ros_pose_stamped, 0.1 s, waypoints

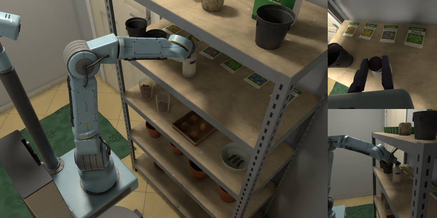R 589 1 155, 79 36 -50, 41 -91 0, 28. Base. Camera -172 -716 901, 44 52 -73, 76 -65 -2
pose: {position: {x: 0.5885, y: 0.0006, z: 0.1554}, orientation: {x: -0.847, y: -0.183, z: -0.488, w: 0.105}}
gripper: {position: 0.0282}
base: {forward: 0.0000, left: 0.0000, turn_left: 0.000}

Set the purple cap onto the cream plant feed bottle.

pose: {position: {x: 0.5884, y: 0.0004, z: 0.1489}, orientation: {x: -0.856, y: -0.146, z: -0.489, w: 0.080}}
gripper: {position: 0.0000}
base: {forward: 0.0002, left: 0.0000, turn_left: 0.000}
